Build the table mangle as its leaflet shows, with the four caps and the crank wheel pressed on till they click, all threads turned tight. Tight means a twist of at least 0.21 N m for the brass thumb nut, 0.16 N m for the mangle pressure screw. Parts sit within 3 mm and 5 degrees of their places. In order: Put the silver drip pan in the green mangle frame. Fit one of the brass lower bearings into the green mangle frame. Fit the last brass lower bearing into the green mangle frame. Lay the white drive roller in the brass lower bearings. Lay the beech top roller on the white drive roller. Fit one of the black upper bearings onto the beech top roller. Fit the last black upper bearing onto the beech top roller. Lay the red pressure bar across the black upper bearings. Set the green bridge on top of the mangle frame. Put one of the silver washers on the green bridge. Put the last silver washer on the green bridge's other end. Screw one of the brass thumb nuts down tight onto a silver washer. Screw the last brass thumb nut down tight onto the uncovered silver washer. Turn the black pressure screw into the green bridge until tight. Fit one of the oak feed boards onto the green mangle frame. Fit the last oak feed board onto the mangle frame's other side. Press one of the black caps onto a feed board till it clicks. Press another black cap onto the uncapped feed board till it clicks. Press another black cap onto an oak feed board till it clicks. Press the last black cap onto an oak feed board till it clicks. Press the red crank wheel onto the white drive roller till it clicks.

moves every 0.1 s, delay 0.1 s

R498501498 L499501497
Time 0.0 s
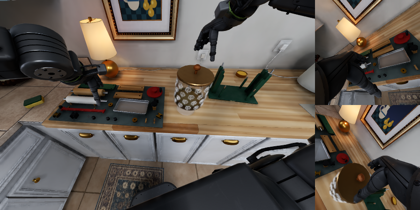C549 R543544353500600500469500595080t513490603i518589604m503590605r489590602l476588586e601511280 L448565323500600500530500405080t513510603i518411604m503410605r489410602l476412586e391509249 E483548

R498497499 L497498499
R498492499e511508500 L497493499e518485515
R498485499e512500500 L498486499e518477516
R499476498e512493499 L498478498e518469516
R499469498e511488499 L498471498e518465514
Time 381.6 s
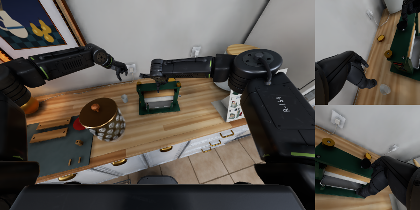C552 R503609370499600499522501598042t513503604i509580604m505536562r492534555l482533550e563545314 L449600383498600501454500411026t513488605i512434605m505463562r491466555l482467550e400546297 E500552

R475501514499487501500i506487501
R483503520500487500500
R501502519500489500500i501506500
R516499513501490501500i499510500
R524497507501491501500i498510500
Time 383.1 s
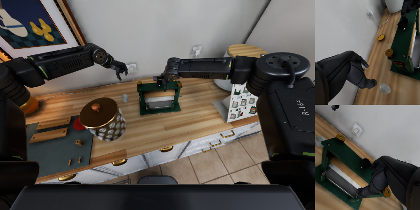C552 R510609370498600499482501598040t513503604i510576605m505536562r492534555l482533550e578546310 L449600382499600501454500411026t513488605i512434605m505463562r491466555l482467550e401545296 E500552

R478500499499490500500
R481501506499491500500i503502500
R488501512500491500500i501505500
R496500515501491500500i500507500
R503499516501492501500i499508500
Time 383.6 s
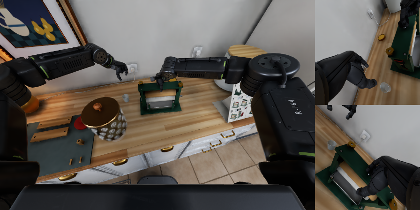C552 R504609371499600498469501595037t513503604i514569605m505536562r492534555l482533550e576547311 L450601383499600501454500411026t513488605i512434605m505463562r491466555l482467550e404546297 E500552

R508499515500492501500i499506500
R513499514500492501500i498507500
R517500511500492500500
R521500507501492500500e512501496
R521499501501492500500i498500500
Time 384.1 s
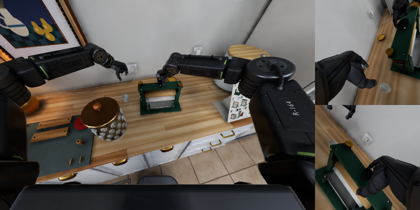C552 R507609378498600498458501591041t513503604i513578606m505536562r492534555l482533550e576549311 L450601383499600501454500411026t513488605i512434605m505463562r491466555l482467550e403546297 E500552

R520499494501492500500
R516499488500492501500i499498500
R512499484500492501500i500496500
R506499483500492500500i501495500
R499499482500491500500i503492501
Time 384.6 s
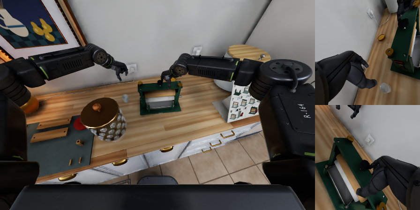C552 R514609375498600498447500585043t513503604i509582604m505536562r492534555l482533550e583549308 L449601382499600501454500411026t513488605i512434605m505463562r491466555l482467550e403546296 E500552

R492499483500491500500i504491501
R485499485500490501500i504492501
R478499488500489500500i505494501
R477500497500490500500
R480501506499491500500i503507500
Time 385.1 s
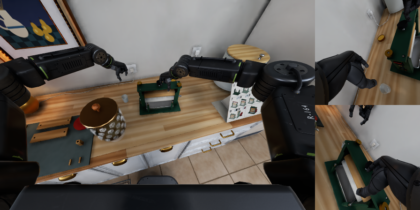C552 R510609371498600499437499578036t513503604i513566605m505536562r492534555l482533550e584550309 L449600383499600501454500411026t513488605i512434605m505463562r491466555l482467550e401546297 E500552

R488502514499491500500i501508500
R495500517500491500500i499508500
R502500517501492500500i500506500
R507499516501492501500i499504500
R511499514501492501500i499502500
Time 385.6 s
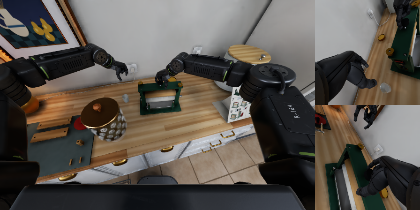C552 R507609376499600498428500569041t513503604i515577605m505536562r492534555l482533550e579553310 L449601383499600501454500411026t513488605i512434605m505463562r491466555l482467550e403546296 E500552

R514499510500492501500
R518499506501492500500i498499500
R519500501501492500500i498497500
R519500495501492500500i498496500
R516499490500492500500i498494500
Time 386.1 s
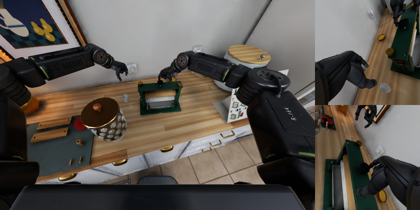C552 R513609380498600498420500560043t513503604i512580605m505536562r492534555l482533550e579557310 L449601383499600501454500411026t513488605i512434605m505463562r491466555l482467550e403546296 E500552

R512499485500491500500e511502495
R506499482500491500500i501493501e509500496
R498499481500491500500i503493501
R490499481500490500500i504493501
R484499485500490500500
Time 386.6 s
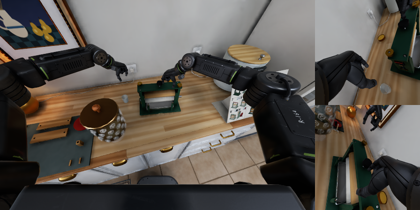C552 R516610375498600499414499551038t513503604i511570605m505536562r492534555l482533550e584558307 L449602382499600501454500411026t513488605i512434605m505463562r491466555l482467550e401546296 E500552

R480500493499491500500i503504501
R480501501499491500500i502507500
R484501506499493500500i501510500
R490501505500495500500i499513500
Ri499514499
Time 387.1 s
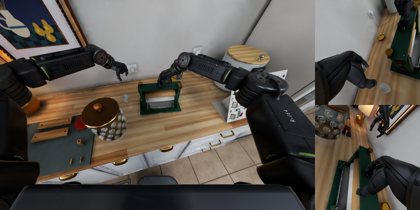C552 R511610375498600498408499539036t513503604i516568606m505536562r492534555l482533550e580560311 L449601383499600501454500411026t513488605i512434605m505463562r491466555l482467550e403546298 E500552

R499500501i499511499
Ri498508499
hold
Ri497497500
R499499500i499494500
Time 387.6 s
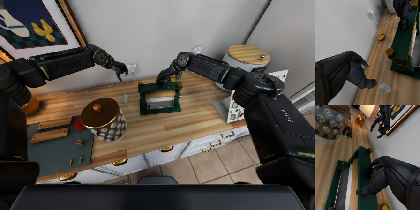C552 R510610375498600498407499538044t513503604i514582605m505536562r492534555l482533550e578560310 L449601383499600501454500411026t513488605i512434605m505463562r491466555l482467550e403546297 E500552

R498499503i499494500
R498499505i500494500
R498499505i499495500
R499499505
R500499506i498497500
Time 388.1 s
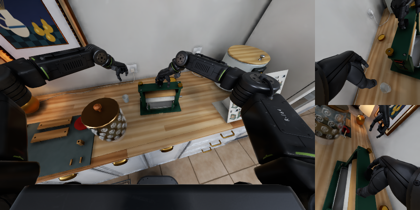C552 R509610377498600498407499538040t513503604i514576605m505536562r492534555l482533550e576560311 L449601383499600501454500411026t513488605i512434605m505463562r491466555l482467550e403546297 E500552

R502499507
R503499507i498497501
R504499507i498497501
R504500506
R506500504i499496500
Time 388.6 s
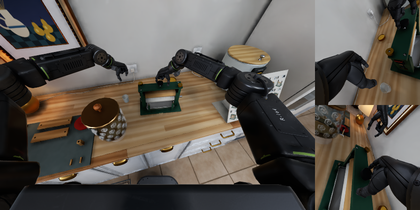C552 R509610380498600498407499538040t513503604i512576606m505536562r492534555l482533550e573561312 L450602383499600501454500411026t513488605i512434605m505463562r491466555l482467550e403546297 E500552

R506499503
R507499502
R507499502
R508499501
R508499500i501496500
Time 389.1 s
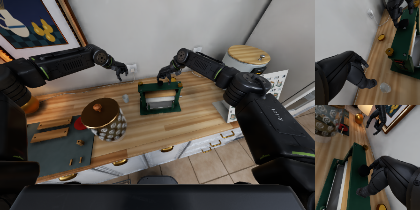C552 R511610382498600498408499538040t513503604i511576605m505536562r492534555l482533550e572561312 L449601383499600501454500411026t513488605i512434605m505463562r491466555l482467550e403546297 E500552

R508499498
R508499497
R509499497i502496501
R509499496
R509500494
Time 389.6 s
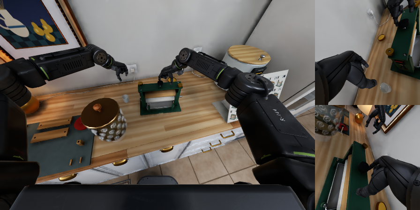C552 R514610382498600498408499538041t513503604i512578605m505536562r492534555l482533550e573561311 L449602382499600501454500411026t513488605i512434605m505463562r491466555l482467550e403546296 E500552

R508500492
R507500491i502493501
R506499490i503492501
R504499489
R502499489
